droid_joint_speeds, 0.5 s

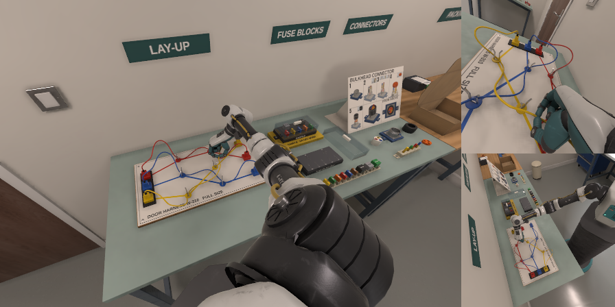R joints 30 45 55 75 -83 -61, 454 -505 41, -11 14 -98, 78 62 0, 0, tips 18 37 107, 19 51 108, 7 44 65, -10 40 58, -21 41 53. Torso joints 435. Base. Head -52 45. Camera 43 -70 680, 43 -55 -72, -79 -62 0

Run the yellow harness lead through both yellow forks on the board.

[-0.59, 0.29, 0.75, 0.17, 0.56, 1.08, 1.00, 0.000, 0.000, 0.000, 0.000, 0.000, 0.000, 0.000, 0.002, -0.002, -0.002, 0.003, -0.003, -0.001, 0.002, -0.002, 0.000, 0.000, 0.000, 0.000, 0.00, 0.00]
